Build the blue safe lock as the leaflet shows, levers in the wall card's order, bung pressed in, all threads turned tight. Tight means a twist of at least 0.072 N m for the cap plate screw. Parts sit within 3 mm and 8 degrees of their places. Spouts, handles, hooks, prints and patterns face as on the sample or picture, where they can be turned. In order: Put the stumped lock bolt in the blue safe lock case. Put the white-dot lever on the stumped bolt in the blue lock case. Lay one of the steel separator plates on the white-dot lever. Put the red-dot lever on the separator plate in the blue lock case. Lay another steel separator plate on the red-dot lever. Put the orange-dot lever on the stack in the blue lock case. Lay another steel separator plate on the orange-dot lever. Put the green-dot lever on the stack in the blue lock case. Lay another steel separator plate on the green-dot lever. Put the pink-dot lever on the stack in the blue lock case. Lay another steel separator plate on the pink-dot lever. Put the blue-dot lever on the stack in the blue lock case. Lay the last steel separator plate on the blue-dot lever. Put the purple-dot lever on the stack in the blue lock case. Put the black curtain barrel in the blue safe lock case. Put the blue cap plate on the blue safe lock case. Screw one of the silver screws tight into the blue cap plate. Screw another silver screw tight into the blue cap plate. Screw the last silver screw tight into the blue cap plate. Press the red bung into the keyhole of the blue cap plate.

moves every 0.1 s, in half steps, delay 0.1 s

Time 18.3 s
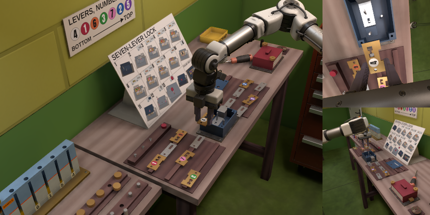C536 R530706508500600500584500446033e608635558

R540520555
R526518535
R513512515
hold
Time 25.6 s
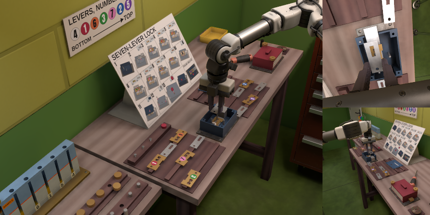C536 R539709523500600501584500446025e621635562

R490508485
R497502495
hold
hold
R501502502
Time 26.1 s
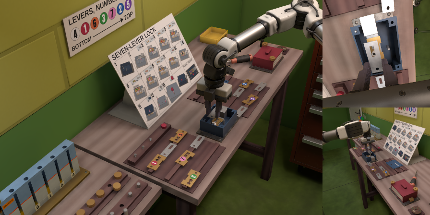C536 R537710519500600500584500446025e616636561

R501506502
R500512500
R500514500
R500518500
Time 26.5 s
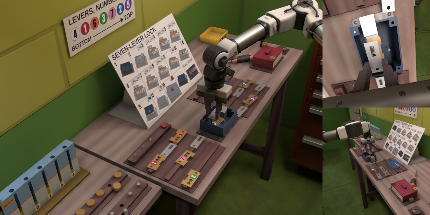C536 R537711520500600500584500446025e616636561

R500524500
R500526500
R500526500
R500526500
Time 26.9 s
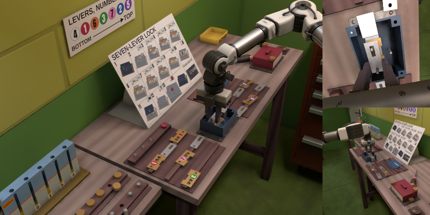C536 R537716520500600500584500446025e615639562

R502526499
R500518500
R500508500
hold
